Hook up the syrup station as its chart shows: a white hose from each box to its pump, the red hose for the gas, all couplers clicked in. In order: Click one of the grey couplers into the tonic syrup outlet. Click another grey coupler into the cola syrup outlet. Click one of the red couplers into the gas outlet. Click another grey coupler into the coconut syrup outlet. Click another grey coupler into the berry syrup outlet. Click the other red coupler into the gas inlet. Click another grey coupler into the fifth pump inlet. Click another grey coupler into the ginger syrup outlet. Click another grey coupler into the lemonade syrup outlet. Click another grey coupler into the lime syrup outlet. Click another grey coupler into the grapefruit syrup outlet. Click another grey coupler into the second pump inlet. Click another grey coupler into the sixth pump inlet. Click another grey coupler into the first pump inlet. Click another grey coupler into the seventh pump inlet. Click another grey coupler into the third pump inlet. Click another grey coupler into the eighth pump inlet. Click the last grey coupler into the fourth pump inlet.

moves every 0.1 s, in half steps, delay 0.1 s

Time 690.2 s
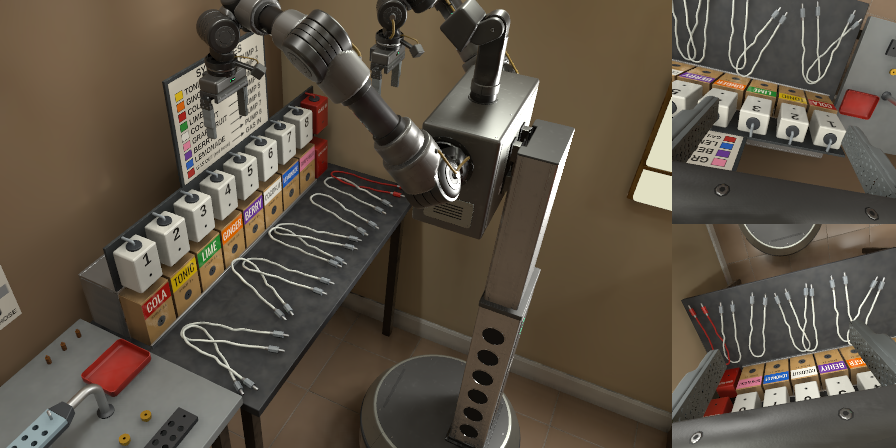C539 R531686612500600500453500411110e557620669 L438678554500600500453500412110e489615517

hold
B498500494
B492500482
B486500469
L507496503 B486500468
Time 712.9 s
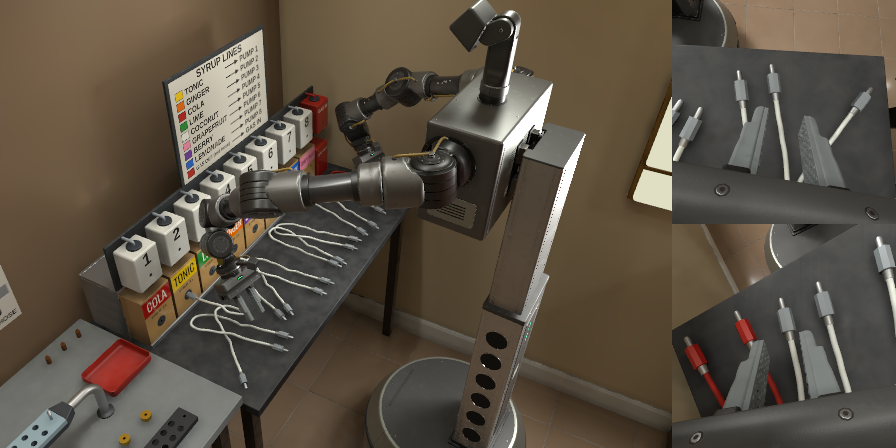C539 R540814690541582460430500429029e553719687 L450806523550581470449500414029e458711524

R500508500 L524558484500472498500
L511538494
hold
hold
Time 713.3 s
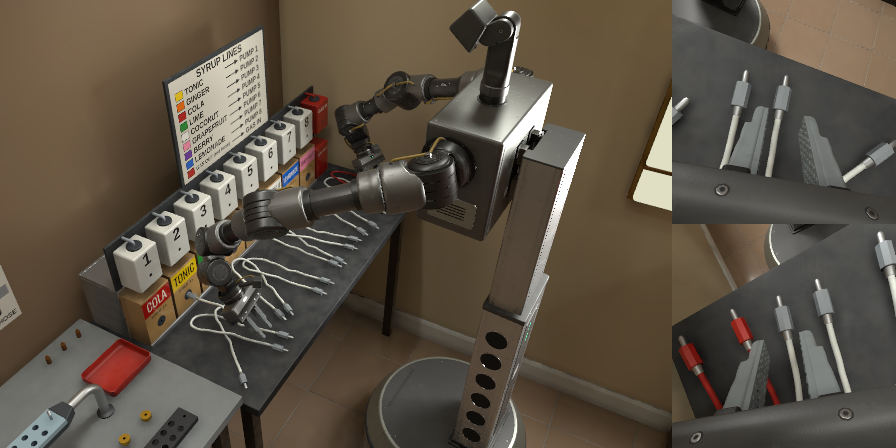C539 R540816690541582460430500429029e553720686 L454816520557580479466500406029e460717522

hold
R500500498
R509508491500498498500 L511506494
R523520476497496496500 L529520490500502500500
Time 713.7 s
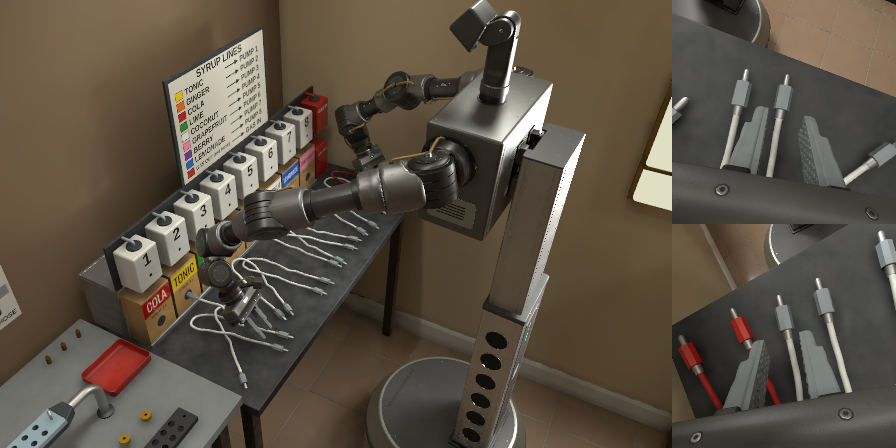C539 R540816690541582460430500429029e553720686 L454816520556580479466500406029e460717521

R534532467495496497500 L540530486
R533534465495496497500 L542534486500504500500
R523536474 L531536489
R512538486 L516538496
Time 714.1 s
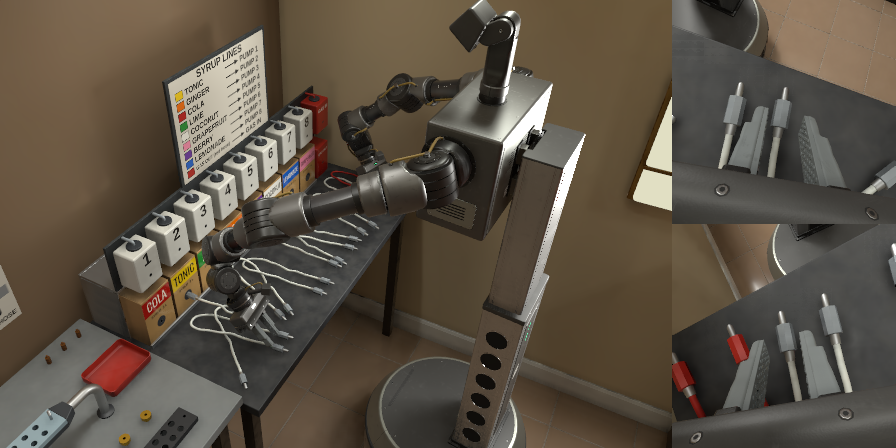C539 R546821684544580459432500427029e556724687 L461821518556580478464500407029e460720515

R504536497 L504534499
R500526500 L500526500
R498514500500500500472 L500514500500500500471
hold
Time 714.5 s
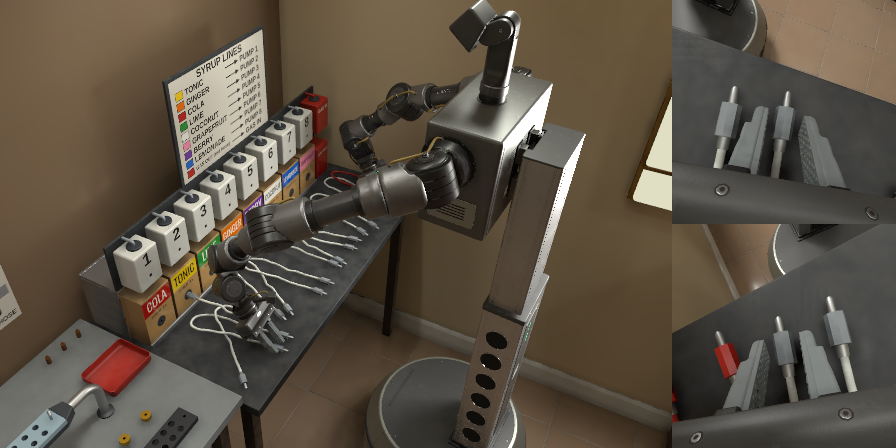C539 R546827683544580459432500427029e555728683 L462827518556580478464500407029e462724518

L500500500
hold
hold
hold
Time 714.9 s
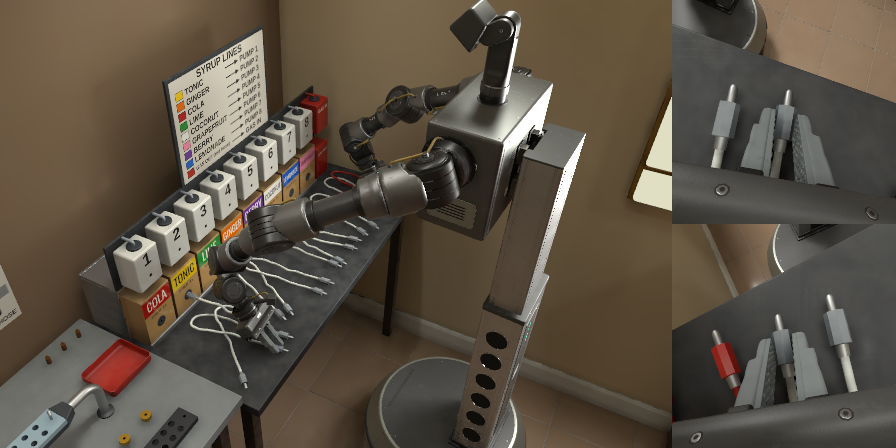C539 R546828683544580459432500427017e555729682 L462828518556580478464500407017e462725518

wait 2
R502498500 L493478505
R502496500 L481452511
R502492502 L466414513
R500490502 L458388504
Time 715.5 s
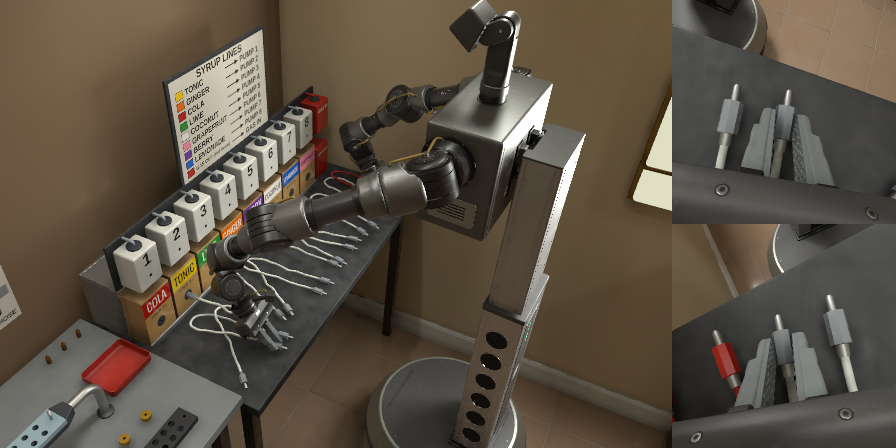C539 R546827683544580459432500427017e555728683 L460822519556580478464500407017e460719517

R500488502 L451372483e476398475
R502486502 L453372456e479396469
R505484503500498500500 L456386424e488406457
R505482505 L459404399e497430452
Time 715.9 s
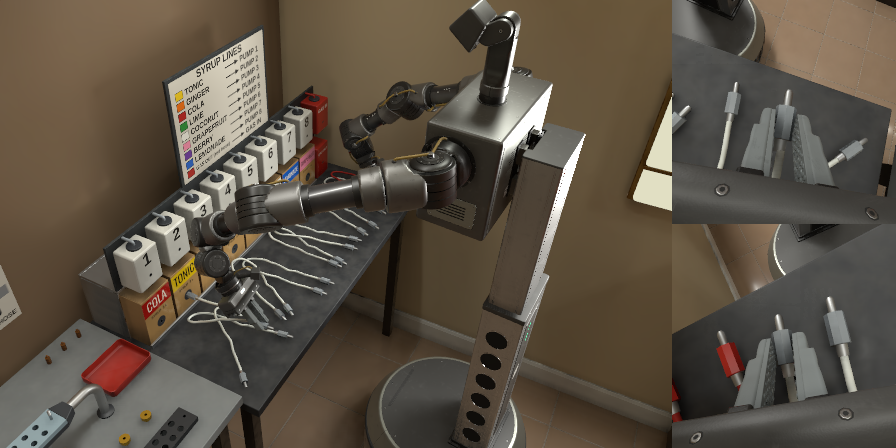C539 R547825684544580459432500427017e555727685 L452802516556580478464500407017e457705513

R505482507500496500500 L460432379500504500500e498460456
R508482511500494500500 L455454373500514500500e502486475
R510484513500490500500 L450480392498540502500e498508498
R512486514500488500500 L442498422494564503500e501512518
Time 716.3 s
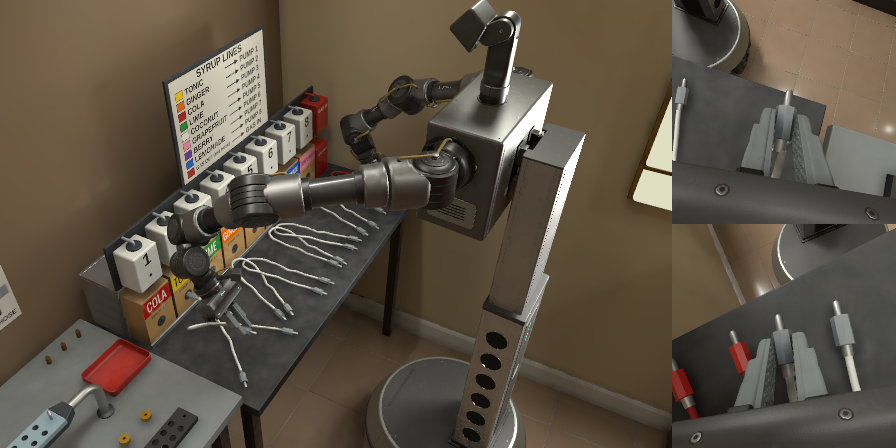C539 R548822685545580461434500425017e557723688 L443787492555580476459501409017e456696505

R513486520500486498500 L440508460493580507500e496496515
R515490522500486498500 L442512488492586511500e496480503
R515492522500486500500 L443516508494588515500e499466492
R515492522500486500500 L446518518496586517500e500466488
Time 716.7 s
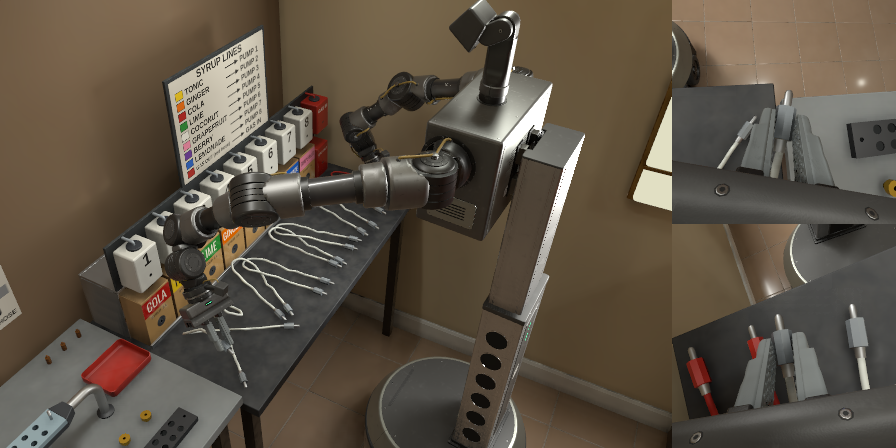C539 R550820689549579464441500419017e556721689 L432788485533580450420495440017e456693506

R515496522500486500500 L453522523498586516500e502482471
R516498524500484500500 L454520531503586518500e506498447
R515502522500484500500 L454522533504586516500e512510431
R517504522500484500500 L457522535504586514500e515516427
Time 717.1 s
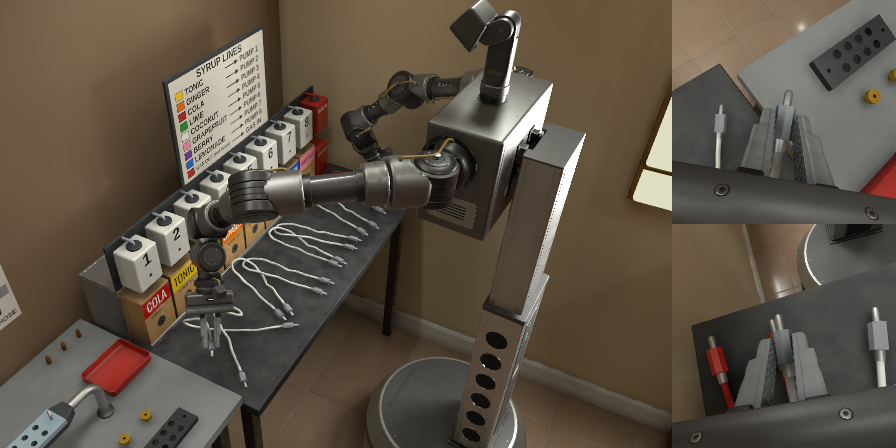C539 R553819693552580468448500415017e556720689 L424791488498581442402487484017e456691502

R515506520500486500500 L461524536503586508500e519524424
R515508520500486500500 L463524540503588504500e528536415
R513512516502488500500 L463524540500586500500e530532415
R511514517502488500500 L463524538496586499500e527520425
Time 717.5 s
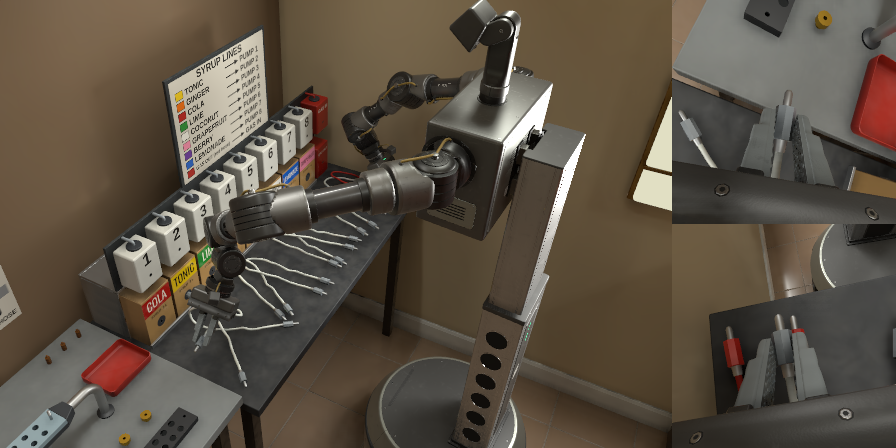C539 R556820697555579473456500410017e556721689 L417796495464582455409481538017e460695488

R508514513500492502500 L465524539493586497500e529518435
R508514513500492502500 L470528541490588498500
R507514509 L472528541488588498500e527518450
R505514507 L476530542486588498500e521514463
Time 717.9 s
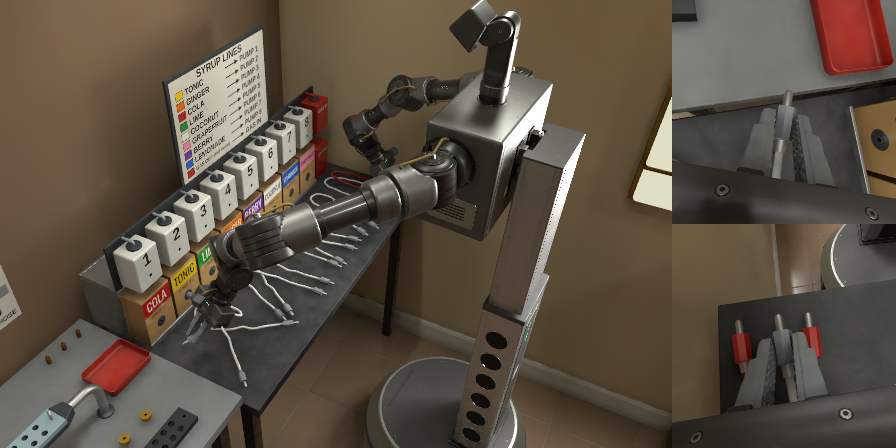C539 R557823700556580478463500407017e556723688 L409801503445581479448487585017e466700475

R503512504 L476532540486586500500e521522467
R503512504 L478534542486586504500e517528477
R502510502 L476536544489588506500e514530484
R502508502e499532480 L475538550491586505500e502532500
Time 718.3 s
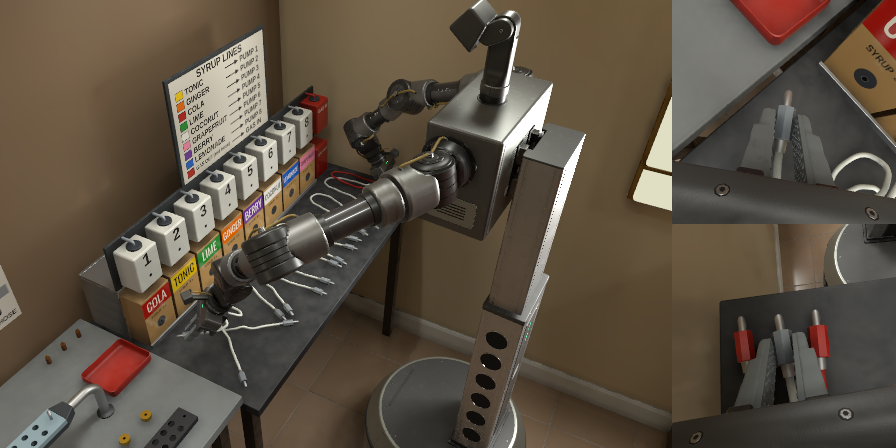C539 R558825700556580478463500407017e556725686 L405806510440580500494495600017e468703471

R500508502 L461544562495574505500
R500508500 L446546573498560502500
R502508500 L441536565500536502500
R500506500 L448520548
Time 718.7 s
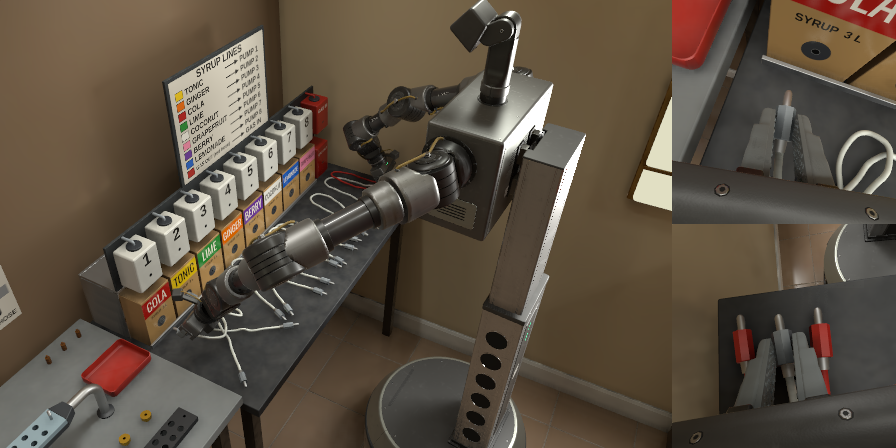C539 R558826701556580478463500407017e556730683 L398813521443579525541500591017e467710476

L469506525500504500500
hold
hold
hold
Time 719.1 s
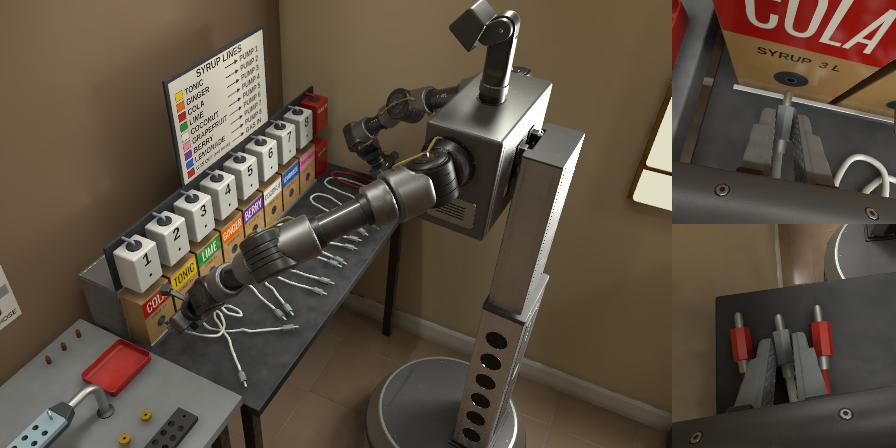C539 R558827701556580478463500407017e556731682 L391816527445579529547500588017e465714484

hold
hold
hold
hold
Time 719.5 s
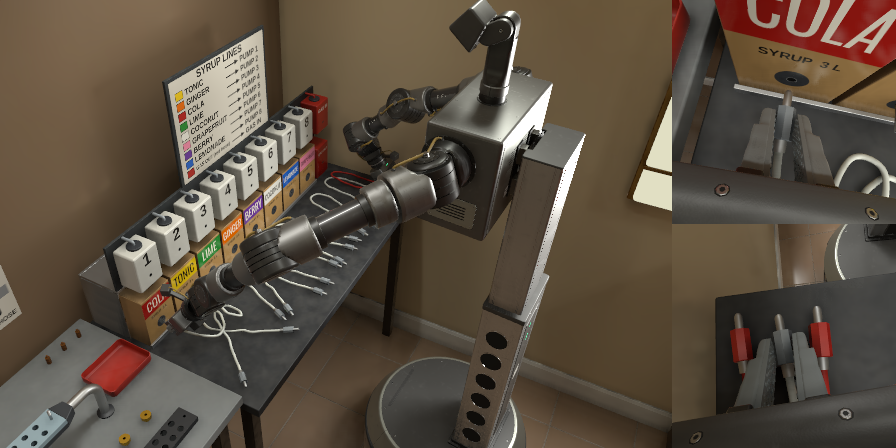C539 R558827701556580478463500407017e556731682 L391816527445579529547500588017e465714484

hold
L494500503
L487500508500498500500
L485500510
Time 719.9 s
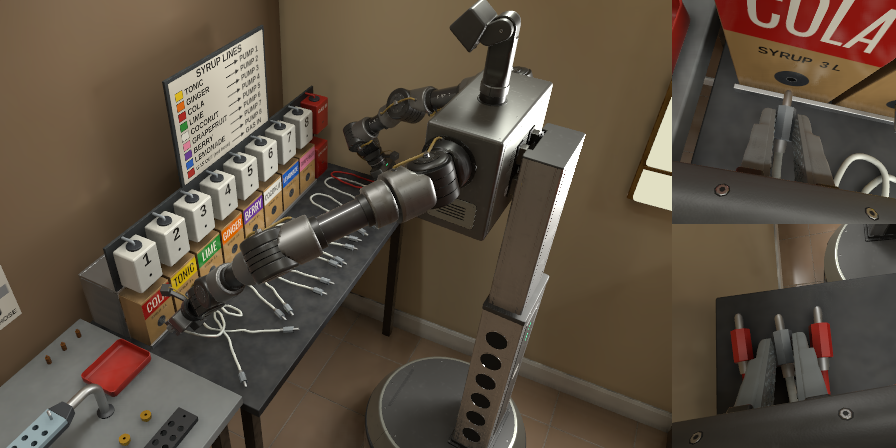C539 R558827700556580478463500407017e556731682 L390816527445579529547500588017e464714485

L485500510
L485500508
L481500511
L479500511
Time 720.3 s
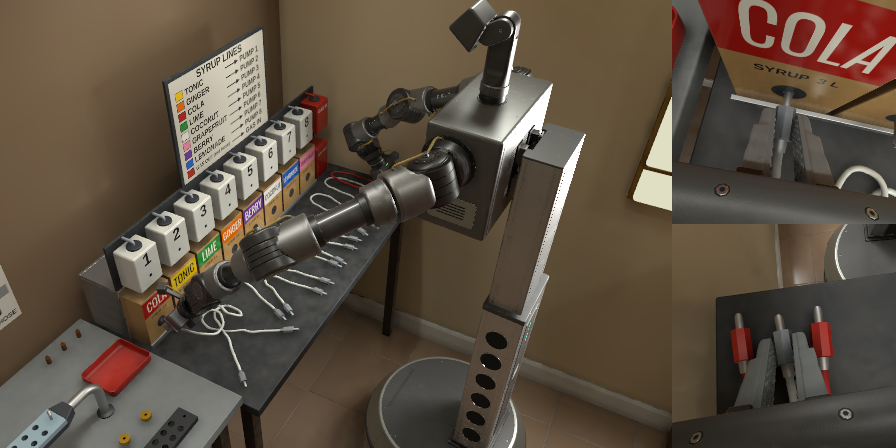C539 R558827701556580478463500407017e556731682 L387816529445579529546500589017e464716488

L476500514
L479500511
L479500511
hold
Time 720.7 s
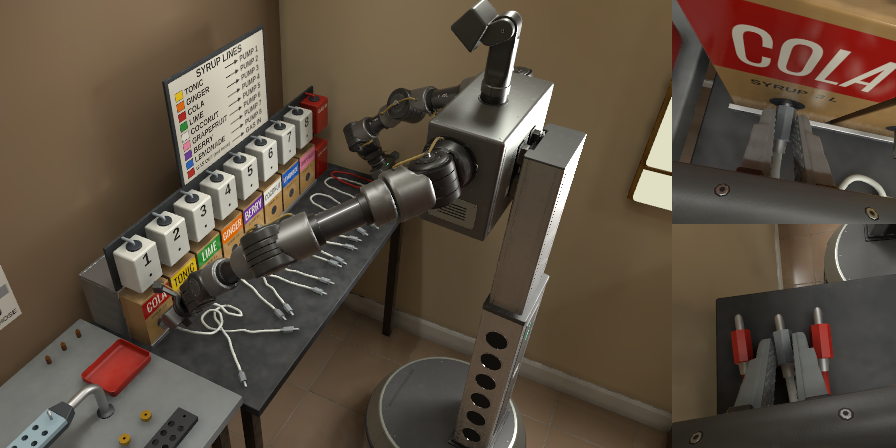C539 R559827700556580478463500407017e556731682 L385816530446579528547500589017e463717491

R498502500500500500515
R498502500500500500512 L496498503
L506498497
L508498497
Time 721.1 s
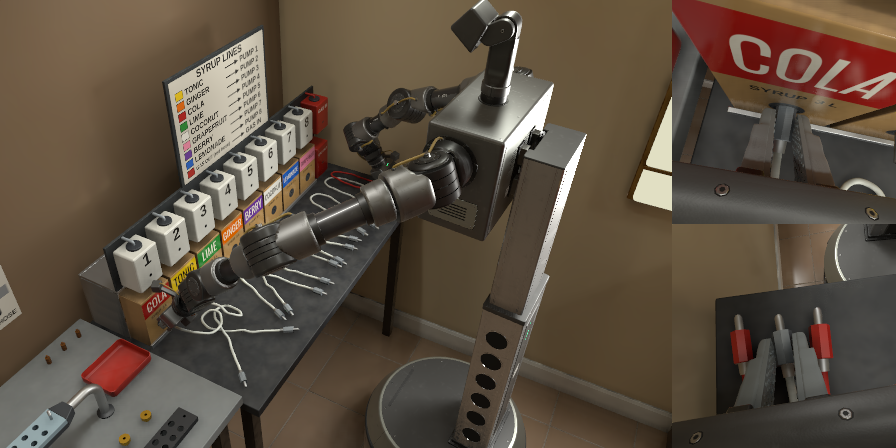C539 R558827700556580478463500407024e556731683 L385816530446579528546500589017e463717491

hold
hold
hold
hold
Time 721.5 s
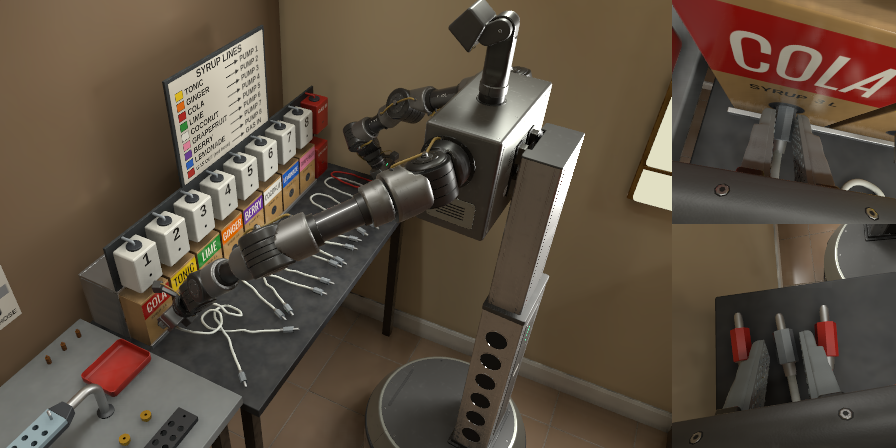C539 R558827701556580478463500407029e556731683 L385816530445578528546500589017e463717490

hold
hold
hold
L506498499500502500515
L506498499500502500512
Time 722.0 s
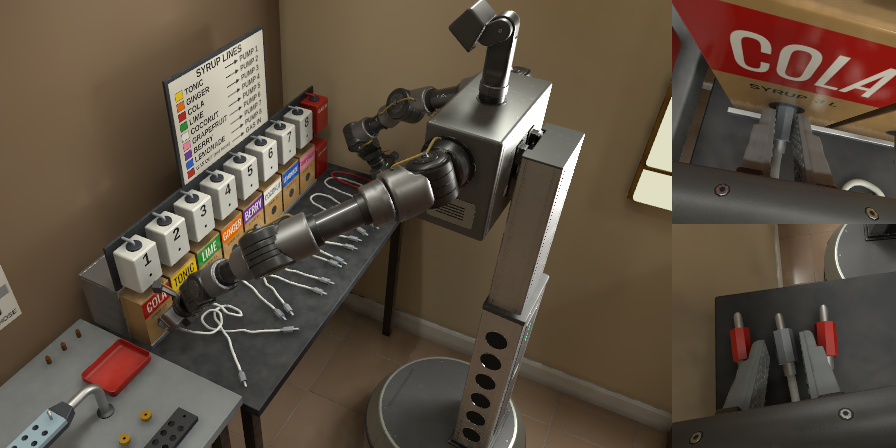C539 R558827701556580478463500407029e556731683 L385816530445578529546500589017e463717490

hold
hold
hold
Re496526476
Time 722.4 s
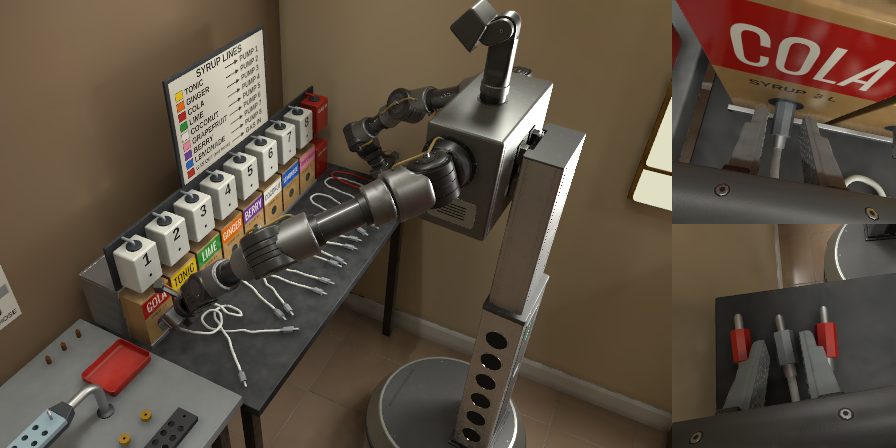C539 R558827700556580478463500407029e556731683 L386816530445578529547500588029e464716490

hold
Re499506496
hold
Re497510490
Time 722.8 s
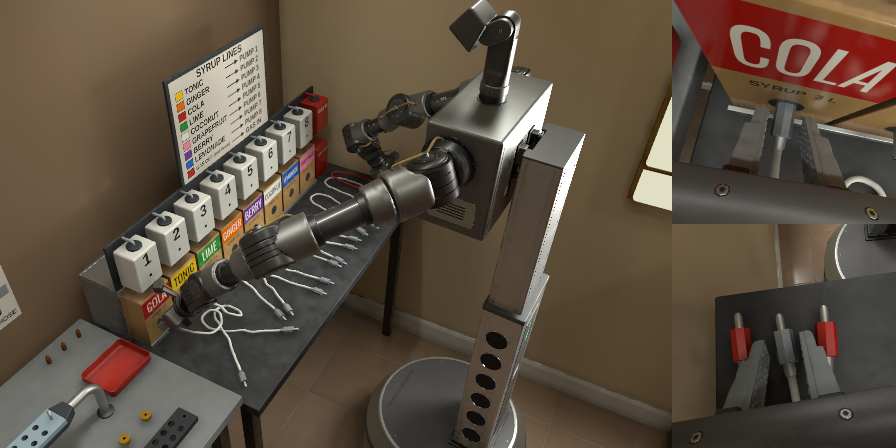C539 R558827701556580478463500407029e556733680 L385816530445578529547500588029e463716490

Re497502496
hold
Re497506494
Re500504498
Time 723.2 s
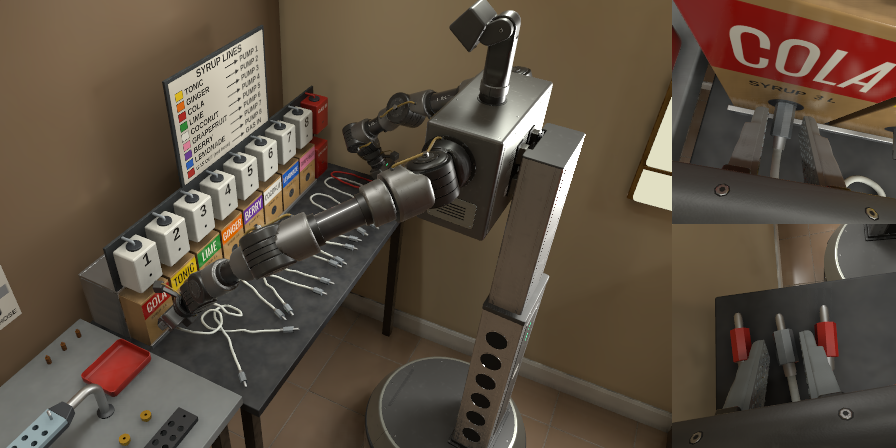C539 R558827700556580478463500407029e556733680 L385816530445578529547500588029e463716490

Re497492508
Re500502498
hold
Re499494506
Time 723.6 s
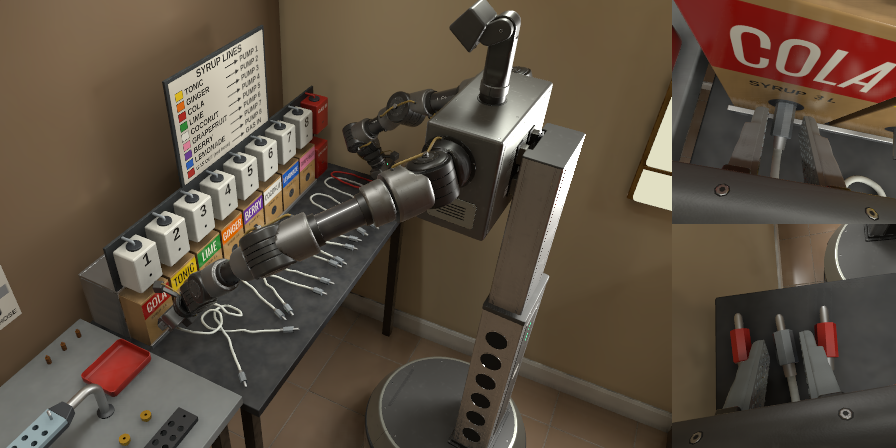C539 R558827701556580478463500407029e556733680 L386816530445578529547500588029e463716490

Re499494504
hold
Re499496504
hold
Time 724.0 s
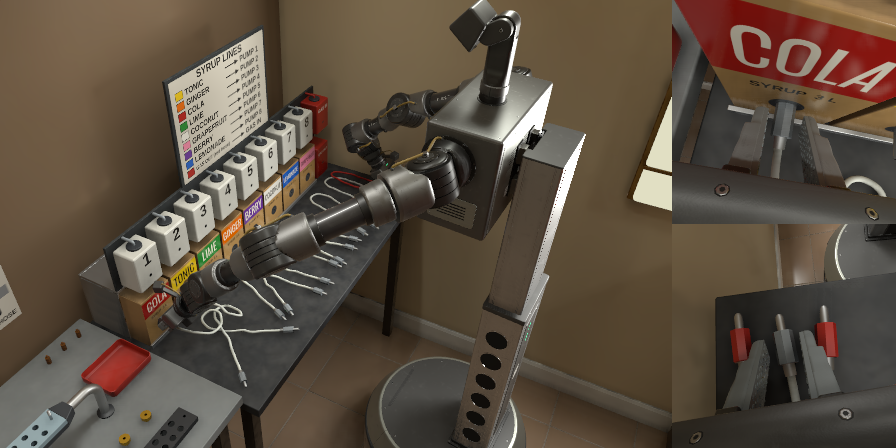C539 R558827701556580478463500407029e556733680 L386816530445578529547500588029e463716490

Re499512490
Re499504496
hold
Re499506494
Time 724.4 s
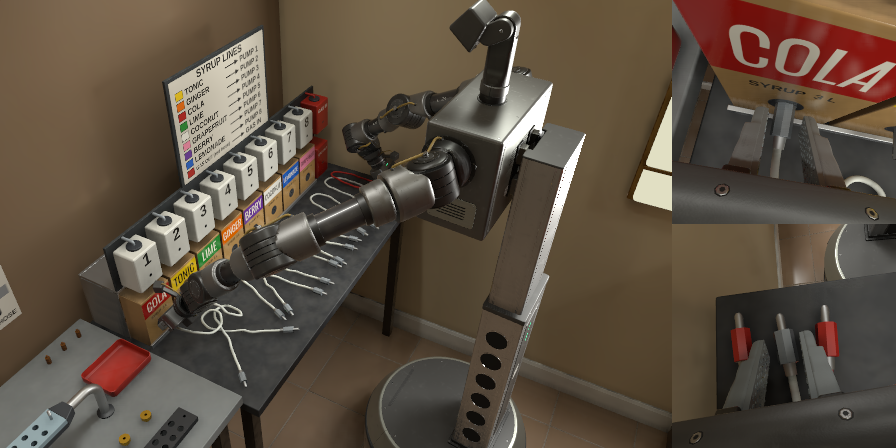C539 R558827701556580478463500407029e556734679 L386816530445578529547500588029e463716490

Re497504496
Re499490510
Re498500500
hold
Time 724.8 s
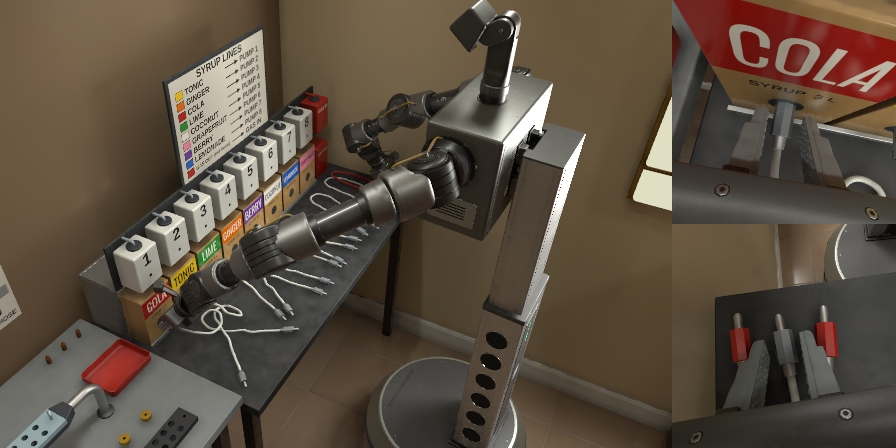C539 R558827700556580478463500407029e556733680 L386816530445578529547500588029e463716490

Re499494506
Re499494504
hold
Re498498502
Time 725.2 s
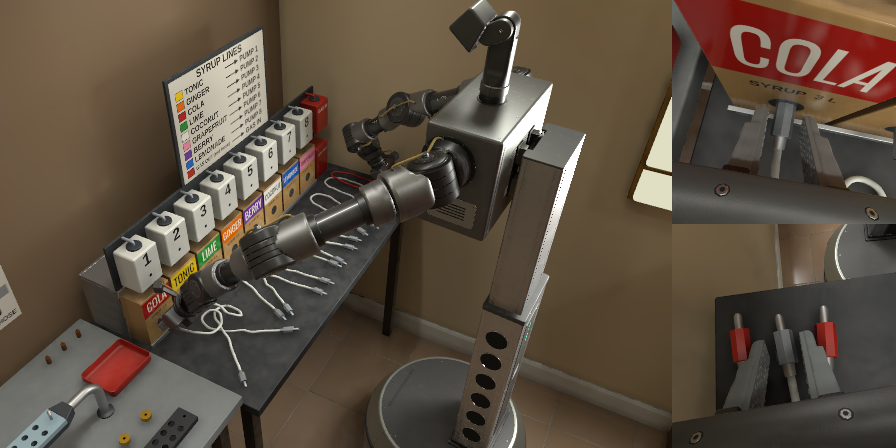C539 R558827701556580478463500407029e556733680 L385816530445578529547500588029e463716490

hold
Re499510492
Re497504496
Re499496504
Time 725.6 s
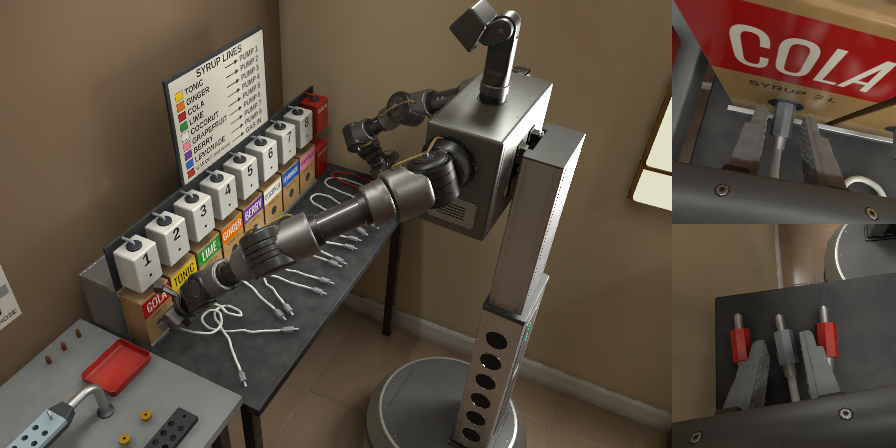C539 R558827701556580478463500407029e556733680 L386816530445578529547500588029e463716490

Re499506494
Re499506496
Re499492506
Re498498500
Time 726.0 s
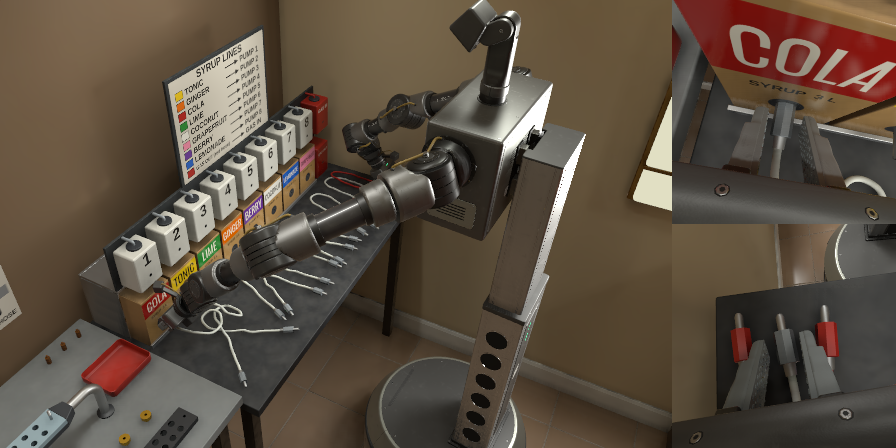C539 R558827701556580478463500407029e556734679 L386816530445578529547500588029e463716490

hold
R500500500500500500507e499494506 L502498500
R500498500e501476520 L514488500
R500496500e501478520 L533474501
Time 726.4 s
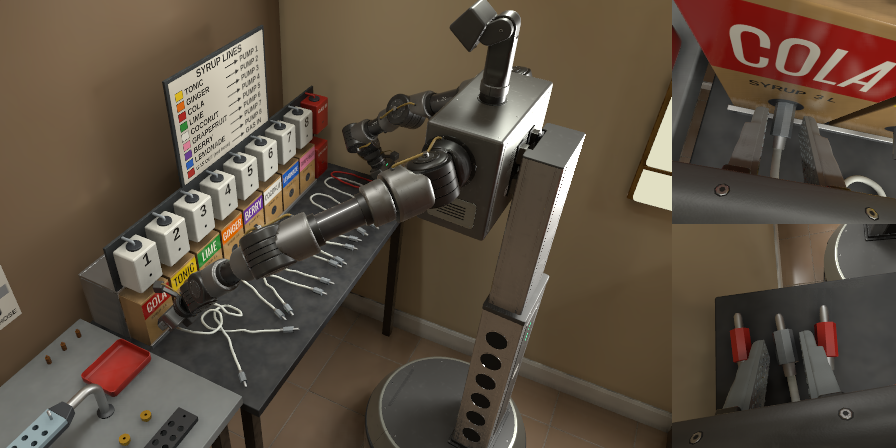C539 R558827700556580478463500407029e556733680 L386816530445578529547500588029e463716490

R498492500e499488508 L565458517500496500500
R496492501e496494503 L596450534500490500500
R494488503e495500493 L613450550499474496500e499454468
R492488503498500500500e494510485 L616456558499454494500e491470507
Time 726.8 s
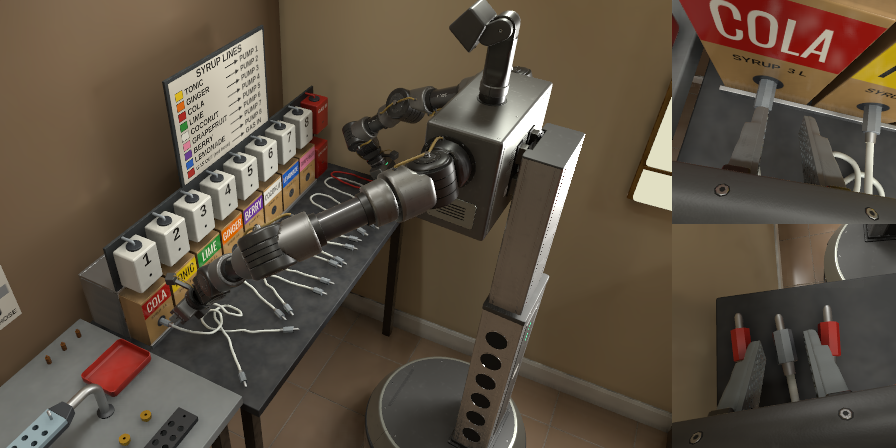C539 R558826700556580478463500407036e555730682 L399808534444578526543500590029e465707480

R493488505e495502493 L602466560499436490500
R493488507e497486507 L589474558498428486500
R493484507 L579478555498422484500
R493482507 L576480551499420480500
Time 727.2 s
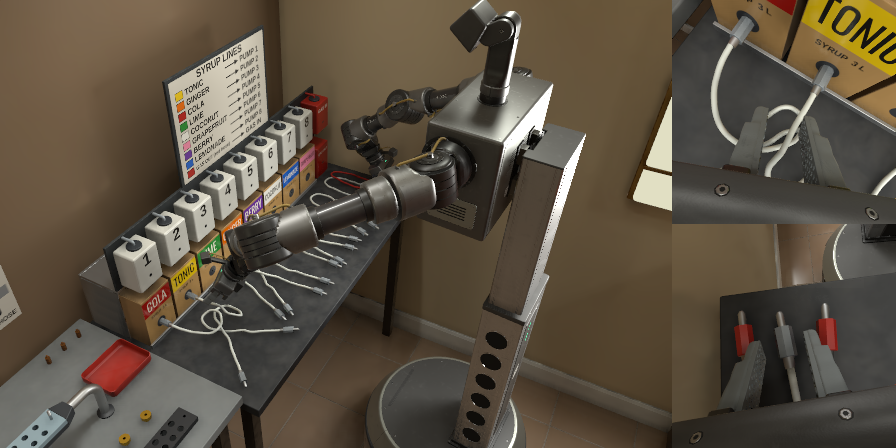C539 R556824701556580477463500407036e554729682 L418802544444583504505499600029e460706493

R493480505502498500500 L581484553503414479500e477502659
R493478507502494500500 L585486554505410477500e484476662
R493478507500490500500 L585486558507406481500e491452661
R497478508500486502500 L588488562508404483500e503452645
